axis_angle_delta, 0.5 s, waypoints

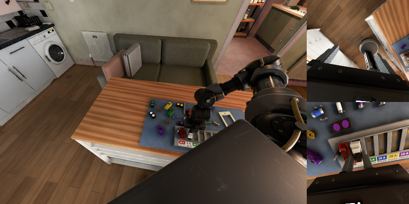R 284 -394 78, 0 0 -100, -62 -79 0, 25. L 463 432 568, 0 0 -100, 0 -100 0, 110. Base. Head -29 50. Camera 118 -37 742, 57 -31 -76, -48 -88 0

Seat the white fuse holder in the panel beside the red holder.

right position: 0.0 0.0 -1.9; rotation: 0.90 -0.42 0.08 0.4; gripper: 0.0
left position: 0.0 0.0 0.0
base: 0.0 0.0 0.0
